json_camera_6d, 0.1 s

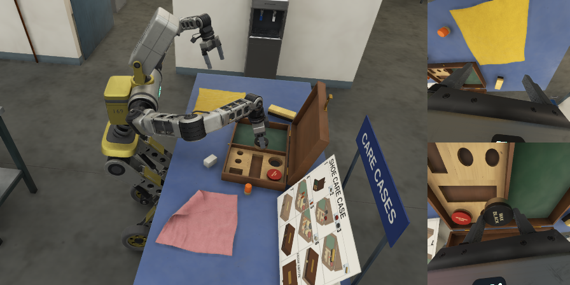R 208 -10 1419, 26 71 65, -3 -67 74, 61. L 11 -416 1686, 30 83 47, 53 -55 64, 110. Base. Camera 1037, 3 -75 -66
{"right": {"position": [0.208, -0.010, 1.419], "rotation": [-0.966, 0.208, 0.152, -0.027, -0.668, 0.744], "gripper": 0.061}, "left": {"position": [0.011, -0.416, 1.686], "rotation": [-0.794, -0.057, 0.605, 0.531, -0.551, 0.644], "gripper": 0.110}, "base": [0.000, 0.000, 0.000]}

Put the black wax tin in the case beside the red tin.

{"right": {"position": [0.247, 0.011, 1.407], "rotation": [-0.953, 0.095, 0.288, 0.159, -0.652, 0.741], "gripper": 0.051}, "left": {"position": [0.011, -0.416, 1.686], "rotation": [-0.794, -0.057, 0.605, 0.531, -0.551, 0.644], "gripper": 0.110}, "base": [0.000, 0.000, 0.000]}
